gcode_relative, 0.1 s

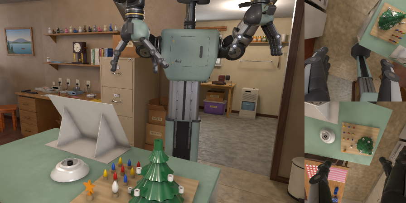R 606 -207 436, 0 0 -100, 7 100 0, 123, tips 0 -71 145, 23 102 129, 0 69 147, -23 102 129. L 510 196 502, 0 0 -100, 0 -100 0, 126, tips 0 76 145, 23 -74 147, 0 -74 147, -23 -74 147. Base. Camera 1304 -83 471, -98 -9 -20, -9 100 2

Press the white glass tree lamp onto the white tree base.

T1 G91 G1 X4.6 Y-3.4 Z-21.5 A0.2 B0.0 C-5.0 S104.9
T1 M100 (thumb) 0.0 3.1 0.1
T1 M100 (middle) 0.0 -3.4 0.1
